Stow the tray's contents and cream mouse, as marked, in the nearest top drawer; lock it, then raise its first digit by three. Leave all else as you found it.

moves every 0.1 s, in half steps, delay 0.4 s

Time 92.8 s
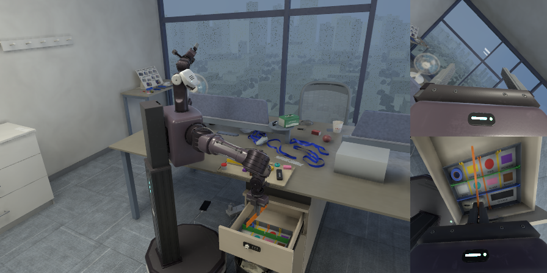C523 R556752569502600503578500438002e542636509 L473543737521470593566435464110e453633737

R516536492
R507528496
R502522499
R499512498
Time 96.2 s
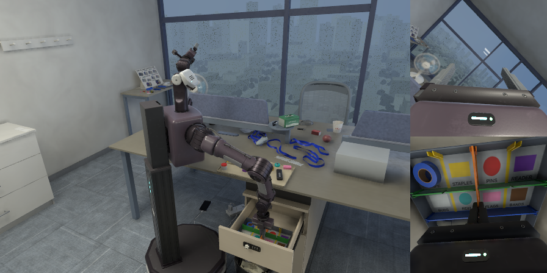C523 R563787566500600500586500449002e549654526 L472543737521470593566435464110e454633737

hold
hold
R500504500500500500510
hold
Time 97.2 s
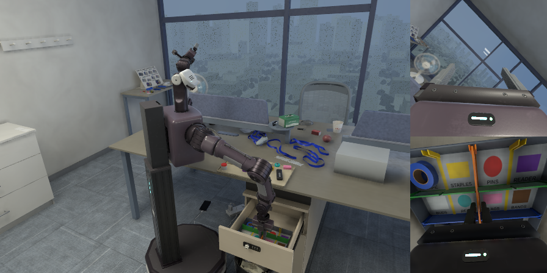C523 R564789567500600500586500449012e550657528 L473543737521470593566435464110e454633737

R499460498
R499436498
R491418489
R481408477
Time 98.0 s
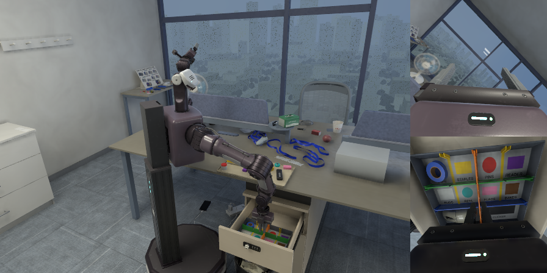C523 R562773565500600500586500449012e548648520 L473543737521470593566435464110e454633737

R486400527498528501500e491472486
R486400530500530500500e494476492
R486398530500530500500
R486398530498530501500
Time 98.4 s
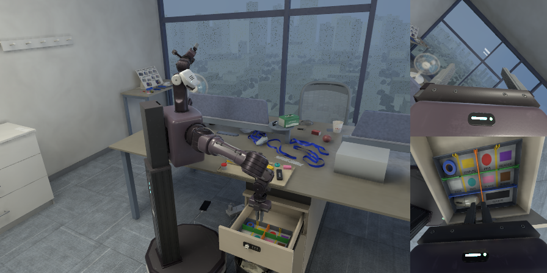C523 R558751563500600500581500441012e540638507 L472543737521470593566435464110e454633737

R485402536500530503500
R483404542501532502500e525468524 Le501502502
R481412552498534501516e537450539
R480422563498534501500e546436555
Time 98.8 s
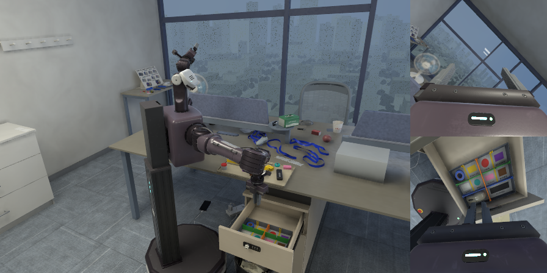C523 R555728570501600500566500425012e537632504 L472543737521470593566435464110e454633737

R478436570498534501500e546428571
R477452573500536500500e538422577
R476466577500536500500e533426584
R475476583501536502500e528436596
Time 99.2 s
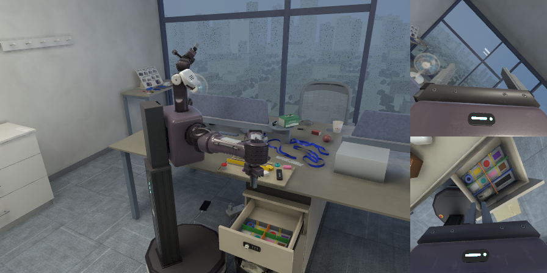C523 R551708580500600500545500411012e542624508 L472543737521470593566435464110e454633737

R476486590501536502500e527454602
R475492596500536500500
R474496597500538500500
R472496598503538500500
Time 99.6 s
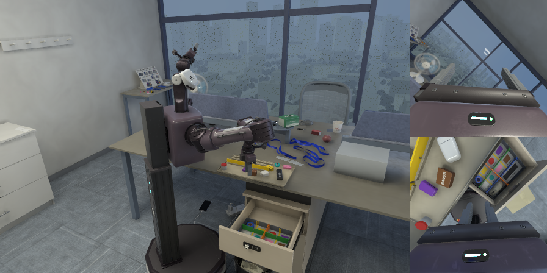C523 R547699595501600500523500403028e550608525 L472543737521470593566435464110e454633737

R474494597503536500500
R475494596500536500500e499500602
R474496597500536500500e490500601
R472496595502534499500e479494597
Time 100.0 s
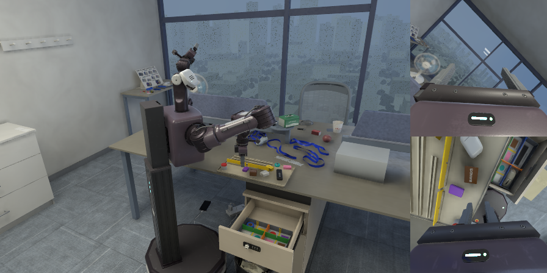C523 R541697616500600499495499400028e556601549 L472543738521470593566435464110e454633736

R477500582502530499500e474490584
R484504562503526500500e479498562
R491510539503516500500
R496518517500506500500
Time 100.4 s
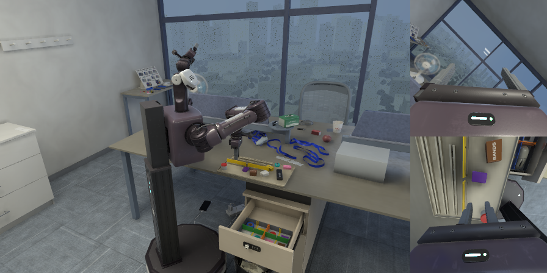C523 R535696641500600499464499407028e555601572 L472543738521470593566434464110e454633737

R498516504
hold
R499500498
hold
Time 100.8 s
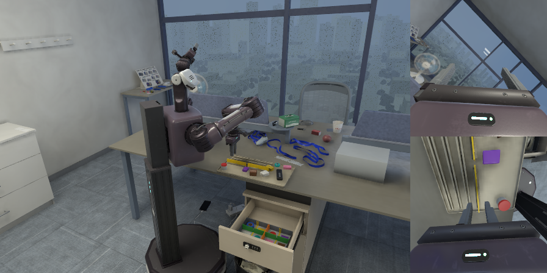C523 R531698654500600500450500414028e551601587 L472543738521470593566435464110e454633737

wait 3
R499498496
hold
R499500496
hold
hold
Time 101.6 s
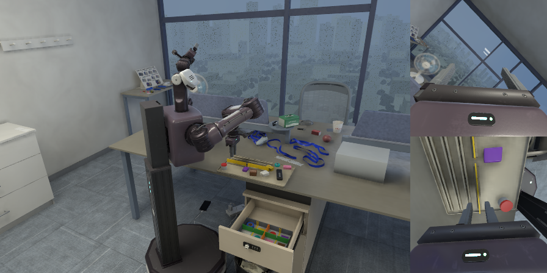C523 R531700654500600499450499414028e551602588 L472543738521470593566435464110e454633737

R499506498502500499488
R499514498
R499526498
R500534497
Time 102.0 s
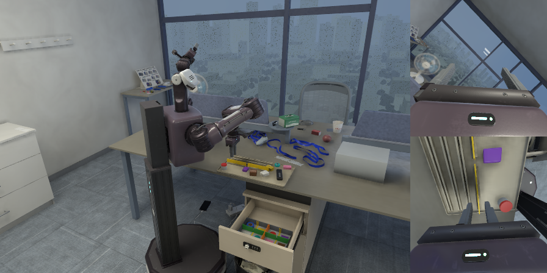C523 R531700654500600499450500414028e551602588 L472543738521470593566435464110e454633737

R500534497
R499530498
R499524498
R499516498
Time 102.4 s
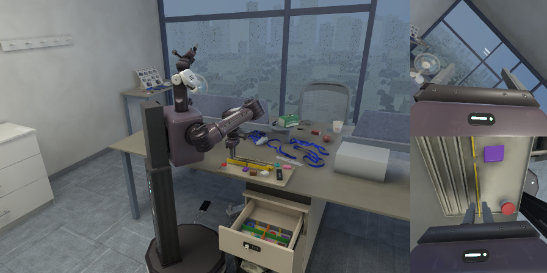C523 R531703654501600500450500414016e551604589 L472543738521470593566435464110e454633737

R499508498
hold
hold
R497498497501502502484
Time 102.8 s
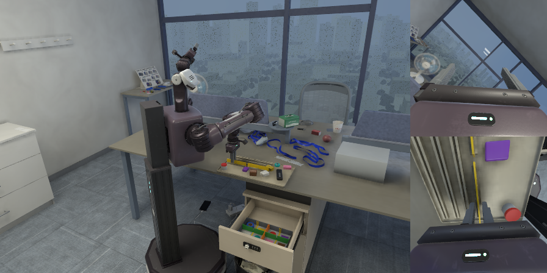C523 R531711654500600500450500414016e552609590 L472543738521470593566435464110e454633737

hold
hold
hold
hold
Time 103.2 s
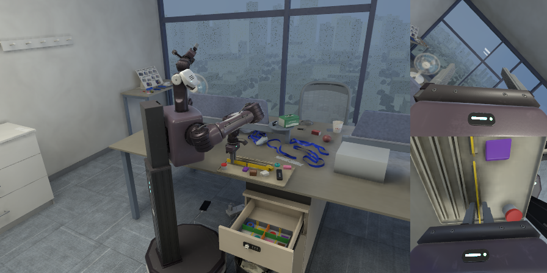C523 R531711654501600500450500414016e552609591 L472543738521470593566435464110e454633737

R500498497
hold
hold
hold
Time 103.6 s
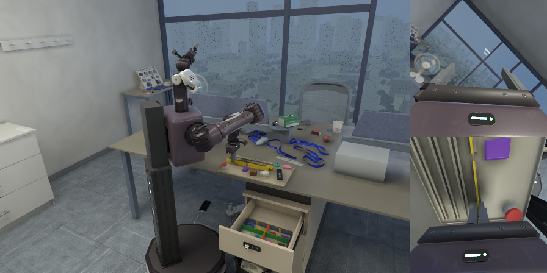C523 R531711654500600500449500414003e552609590 L472543738521470593566435464110e454633737

R499486498
R499470498
R499448496
R501432489500498500500e493460479
R510442458500492500500e501460455
R519464422500486500500e513470425
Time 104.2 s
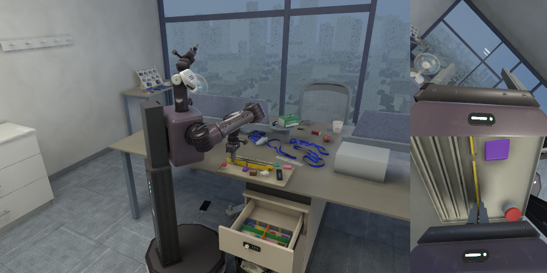C523 R531709654500600500449500414002e552609590 L472543738521470593566435464110e454633737

R524484400500484500500
R526498393498482501500
R526504393498480501500
R524504394498480501500
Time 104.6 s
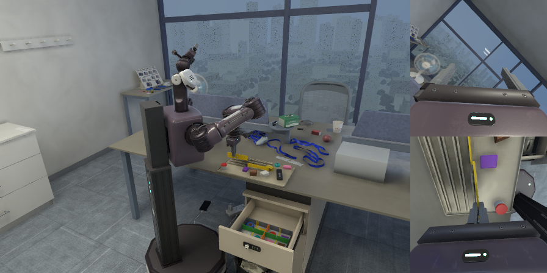C523 R533697648500600501453501412002e552601584 L472543738521470593566434464110e454633737

R524502394498482501500e491500395
R526502393500482500500e482502393
R526506393500480500500e476512393
R524512394498480501500e471522396
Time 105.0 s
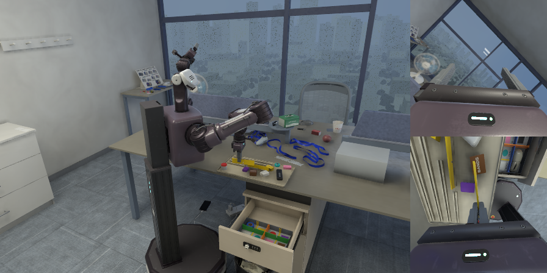C523 R539697625499600501466500406002e556599561 L473543737521470593566435464110e454633736

R520524398498480501500e467532403
R516538404498478501500e466540414
R512552420500472500500
R508564434499466498500e482552453
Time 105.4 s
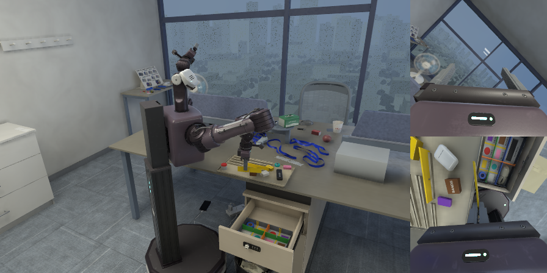C523 R545698602499600500480500402002e552600536 L472543737521470593566435464110e454633737

R502576449497464500500e493564467
R497586461498464501500e498568478
R491596471500464500500e500566487
R491600479500464500500e503566495
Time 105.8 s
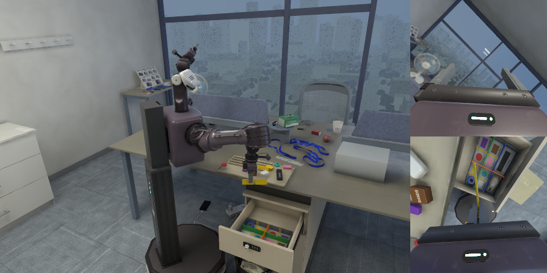C523 R549708582498600500500500400002e545609516 L472543737521470593566435464110e454633737

R490602482501464502500e507560505 Le498504501
R489604483501464502500e506554511
R489604483500464500500e510550515
R487602485500464500500e508554519
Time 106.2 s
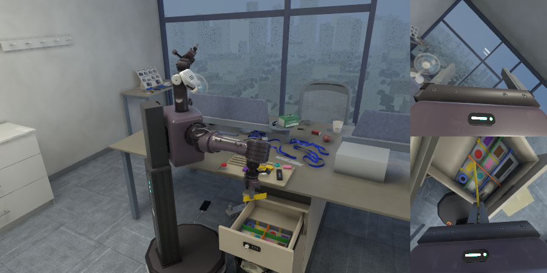C523 R548728574497600498527499404002e544624510 L473543737521470593566435464110e454633737

R494594492501464502500
R500582503501464502500
R508556516501464502500
R516530528500464500500
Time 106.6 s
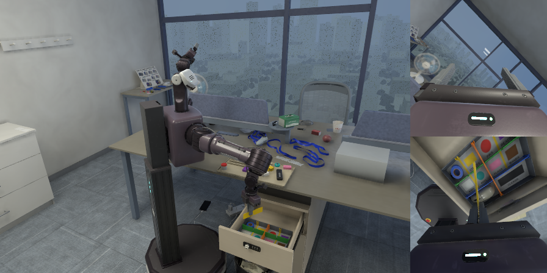C523 R546752570496600496553499415002e545636513 L473543737521470593566435464110e454633737

R518518532500466500500
R516518528500470500500
R512520521500480500500
R507524515500490500500
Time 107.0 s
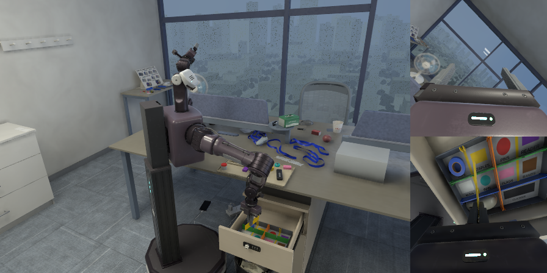C523 R547768572496600496574500433002e549646520 L473543737521470593566435464110e454633737

R504526507
R501522504
R500512500
hold
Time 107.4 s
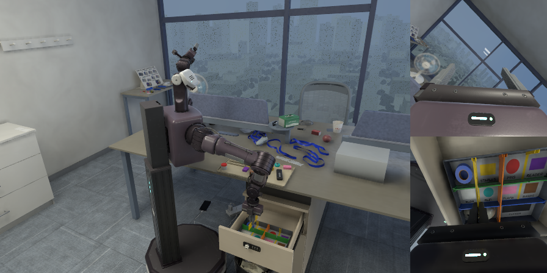C523 R550773578497600495586500449002e553649529 L472543737521470593566435464110e454633737

hold
hold
hold
hold
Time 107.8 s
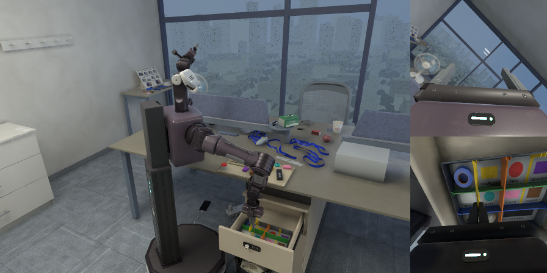C523 R551777579497600495586500449002e553652532 L472543737521470593566435464110e454633737

R498500501
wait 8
R499506498
R499512498
R499514498
R499512498
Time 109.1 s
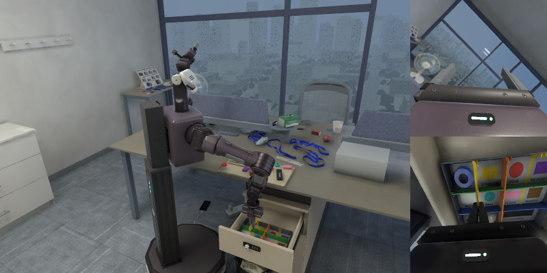C523 R551777579497600495586500449002e553652532 L472543737521470593566435464110e454633737

R503506503
R505502509
R502506506506498498500
R500512500509498495500
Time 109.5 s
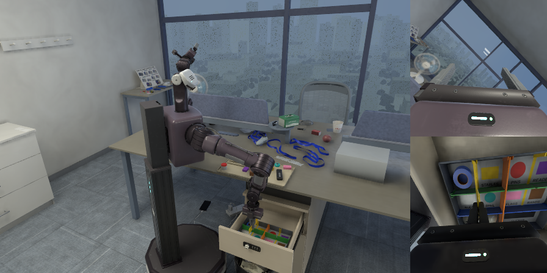C523 R551779579497600495586500449002e553653533 L472543737521470593566435464110e454633737

R497514497508500494500e489512483
R496516495e489516486
R498518494502500499500
R499520498
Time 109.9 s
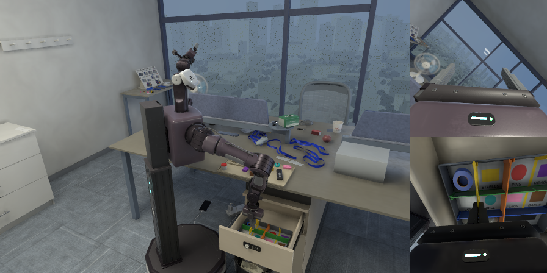C523 R551781580497600496586500450002e553654534 L472543737521470593566435464110e454633737

R498520501
R497522500
R497520497503500500500
R497514497
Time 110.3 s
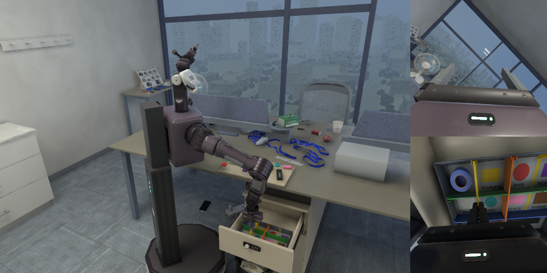C523 R551785579500600500586500449003e551657531 L472543737521470593566435464110e454633737

R497508497
hold
hold
hold
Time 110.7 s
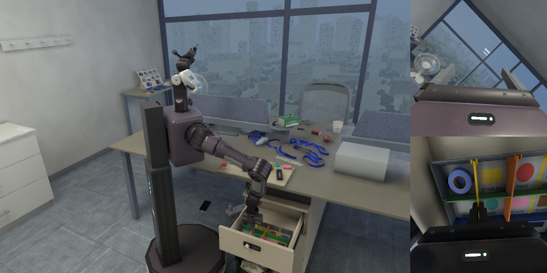C523 R551789580500600501586500449003e551659532 L472543737521470593566435464110e454633737

R497502497498500501510
hold
hold
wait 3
R500496500
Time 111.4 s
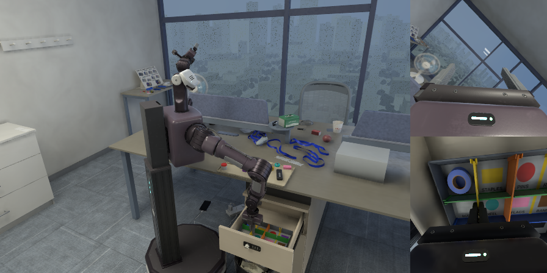C523 R551789579500600501586500449002e551659533 L472543737521470593566435464110e454633737

R500486500
R499472498
R497448497
R494426489500502500500
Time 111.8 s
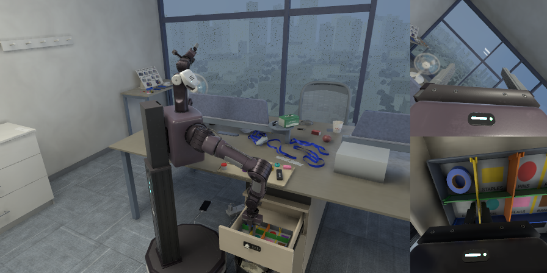C523 R551789579500600500586500449012e551660533 L473543737521470593566435464110e454633737

R479422465500508500500
R468426446500516500500
R474424456500526500500
R488420479498532501500
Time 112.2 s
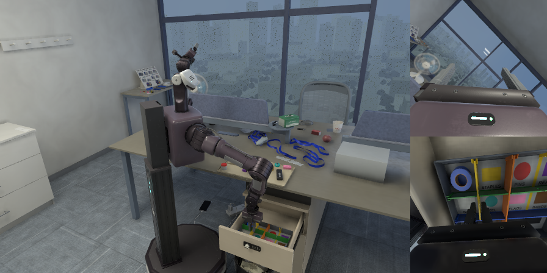C523 R551785579500600500586500450012e551656530 L473543737521470593566435464110e454633737

R500416500498534501500
R506412511500536500500e490464482
R507412515500538500500
R508412516498538501500
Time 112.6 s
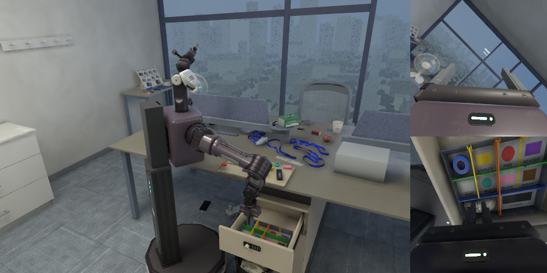C523 R546766571500600501579500439012e545645514 L472543737521470593566435464110e454633737

R508414516498536501500
R510412515500536500500
R508414516500538500500
R510416518498538501500
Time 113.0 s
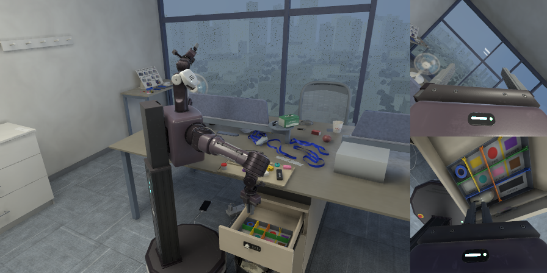C523 R547746572500600501560500420012e542638509 L473543737521470593566435464110e454633737

R511420522498536501500e520472517
R510426528500536500500e522460523 Le498500501
R511432535500536500500e525454531
R510438541498536501516e530448543
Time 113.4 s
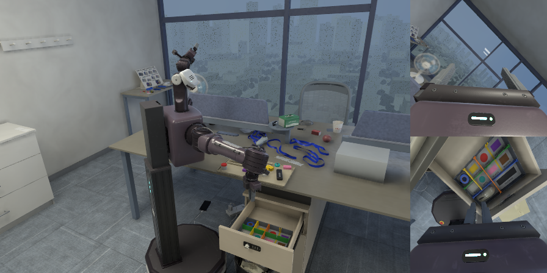C523 R549727576500600501535501406012e541633507 L473543737521470593566435464110e454633737

R512444555498534501500e536438559
R516448573500534500500e536428574
R517458587500534500500e533420590
R519468596500530500500e527428602
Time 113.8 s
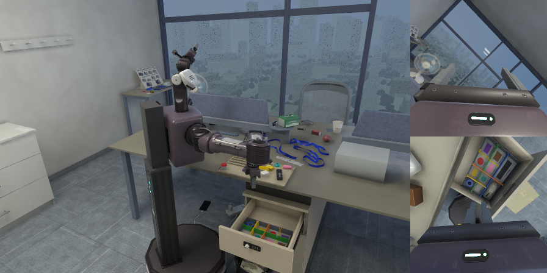C523 R552710582500600501508501400012e545625512 L473543737521470593566435464110e454633737

R520480600500528500500e525454606
R519490601502528499500e523482603
R517494602502526499500e519496601
R516496598503524500500e512504599
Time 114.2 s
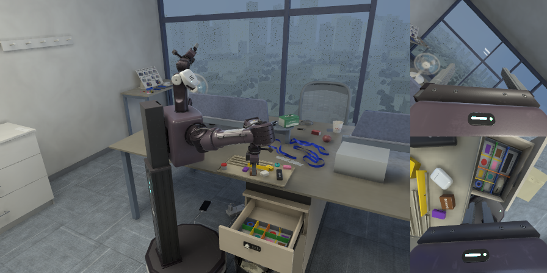C523 R555700595500600500484500401016e552609528 L473543737521470593566435464110e454633737

R514500582501522502500
R510506562502516499500
R507514533502510499500
R503518510
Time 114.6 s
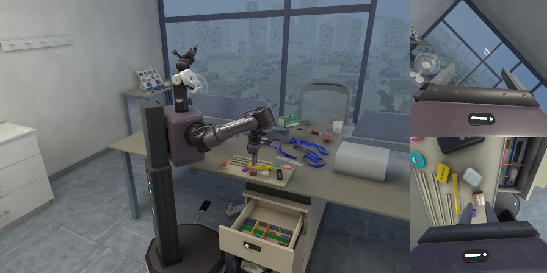C523 R560696621500600500461500408028e557603551 L472543738521470593566435464110e454633737

R500512500
hold
hold
hold
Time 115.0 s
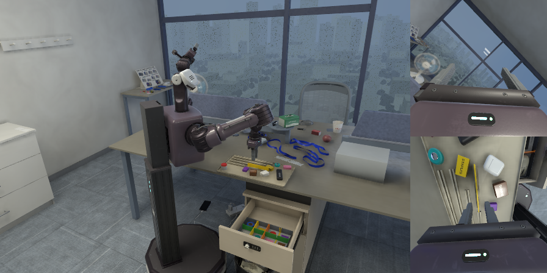C523 R562697635500600500450500413028e557605565 L472543738521470593566435464110e454633737

hold
hold
hold
hold
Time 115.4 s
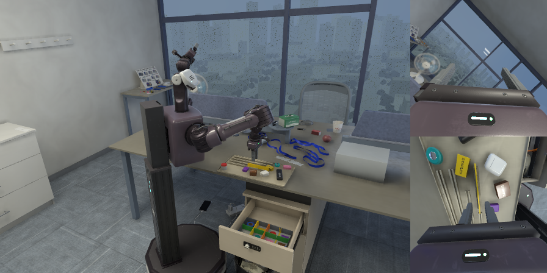C523 R562699636500600500449500414028e558606566 L472543737521470593566435464110e454633737

R499506496500500500488
R499516496
R500528497
R499536498500498500500
R499536498
R499530498
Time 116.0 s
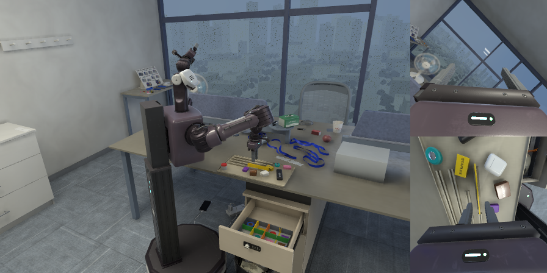C523 R562701636500600500449500414028e558606566 L472543738521470593566435464110e454633737

R497522497
R499516498
R499508498
hold
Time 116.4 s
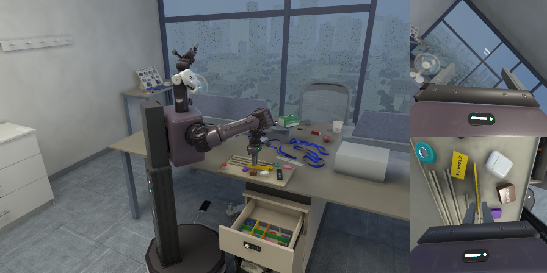C523 R563708636500600500450500413016e559610567 L472543738521470593566435464110e454633737

R500498497502500499484
hold
hold
hold
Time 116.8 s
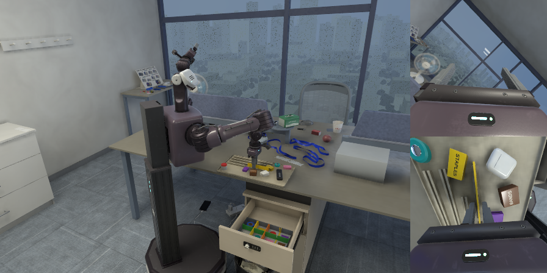C523 R562711636500600500450500413016e559612568 L472543738521470593566435464110e454633737

hold
hold
hold
hold
